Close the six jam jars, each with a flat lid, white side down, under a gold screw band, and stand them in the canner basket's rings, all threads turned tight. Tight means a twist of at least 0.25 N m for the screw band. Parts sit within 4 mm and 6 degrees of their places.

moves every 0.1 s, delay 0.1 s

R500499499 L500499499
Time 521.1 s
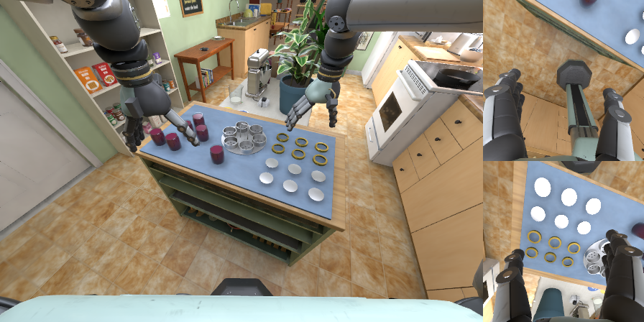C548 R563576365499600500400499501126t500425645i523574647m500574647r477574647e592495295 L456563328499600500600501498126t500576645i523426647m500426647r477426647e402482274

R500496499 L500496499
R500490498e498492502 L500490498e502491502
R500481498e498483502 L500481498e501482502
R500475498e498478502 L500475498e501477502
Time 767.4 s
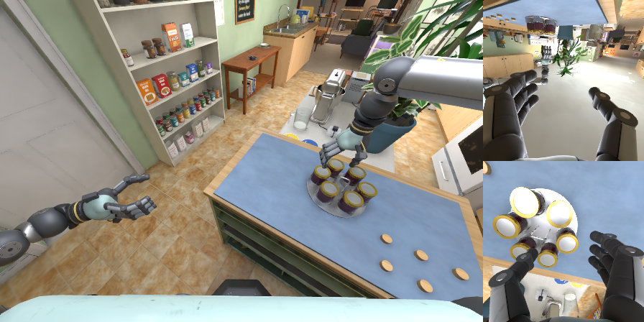C548 R593607349499600500401499517084t500449645i523549647m500550647r477550646e626519284 L432601317591500540460500591084t500551645i523450647m500450647r477450647e358549221

done
